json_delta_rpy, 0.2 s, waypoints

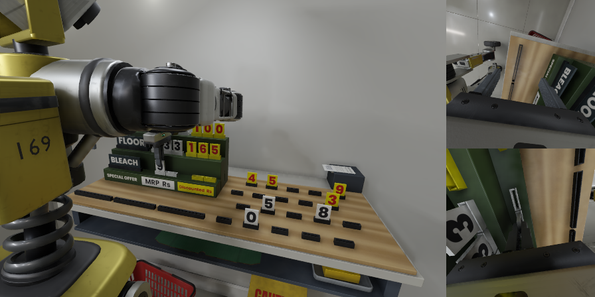R 454 -25 116, 4 -1 -100, -98 17 -4, 5. L 348 204 184, 0 0 -100, 98 -18 0, 80. Base. Camera -298 -344 399, 96 10 -28, 11 -99 2

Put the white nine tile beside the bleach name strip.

{"right": {"position": {"x": 0.0, "y": 0.0, "z": 1.0}, "grip": 0.20}}
